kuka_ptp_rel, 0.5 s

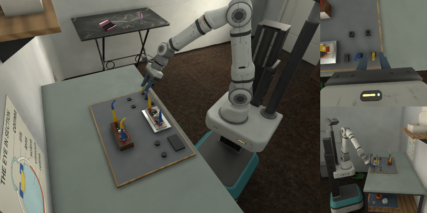R joints 66 9 122 47 31 -80, 338 -418 54, 51 -22 -83, -40 -92 0, 34. Torso joints 318. Base. Camera 987 247 741, -57 -48 -67, -65 76 0

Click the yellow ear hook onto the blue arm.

PTP_REL {A1 -1.07, A2 2.05, A3 -0.17, A4 2.17, A5 -2.13, A6 -1.31}
